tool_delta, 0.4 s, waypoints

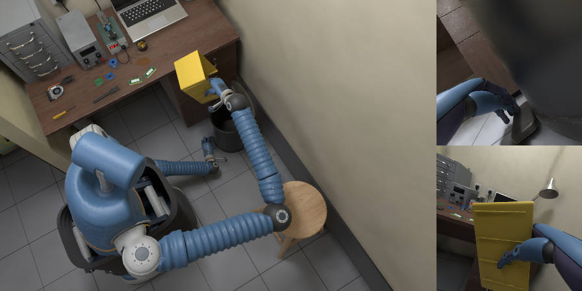R -143 1355 793, -52 82 23, -21 -39 90, 0, tips 14 33 144, 23 48 143, 6 47 141, -11 47 137. L -199 2133 856, -6 74 67, 33 65 -68, 0, tips 15 -51 141, 24 -47 142, 5 -52 143, -11 -42 137. Camera 2155, -6 93 36, 100 6 0

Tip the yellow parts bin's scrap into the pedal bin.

R502504500498501499500t503529494i497487494m500493496r501497498 L498502504499500500500t501503501i499504498m500506498r500500500
